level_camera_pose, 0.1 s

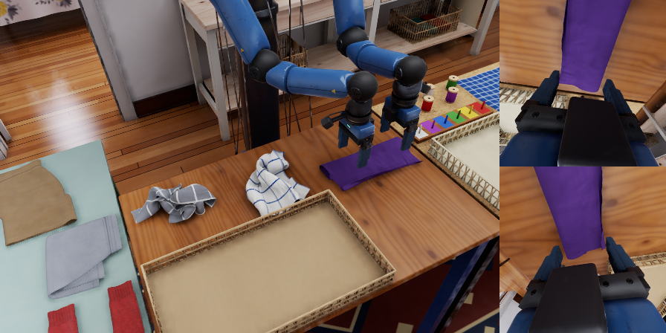R 241 786 840, 0 100 -1, 40 0 -91, 85. L 378 785 901, 0 100 0, -40 0 92, 85. Base. Camera 872, -5 70 72, 100 7 0
R560696460500600499540500409085 L594696475500600500460500592085 B500500500

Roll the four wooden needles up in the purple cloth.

R560698462500600499540499409081 L594698477500600500460500592081
